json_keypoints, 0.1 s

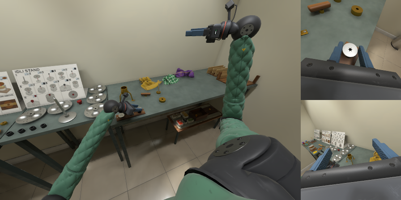R 532 -535 508, 86 50 -7, 50 -86 3, 110. L 646 -269 50, 13 -85 -52, -99 -15 0, 41. Camera 134 -52 540, 68 -42 -60, -53 -85 0
{"right": {"points": [428.5, -595.6, 516.7, 499.1, -479.3, 506.0, 564.8, -591.4, 510.4]}, "left": {"points": [631.4, -167.2, 111.7, 616.1, -273.2, 49.5, 676.7, -264.3, 49.6]}}

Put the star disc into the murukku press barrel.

{"right": {"points": [428.2, -595.7, 516.8, 498.8, -479.4, 506.1, 564.4, -591.5, 510.7]}, "left": {"points": [636.7, -167.6, 154.1, 631.1, -273.8, 91.8, 686.2, -261.8, 91.8]}}
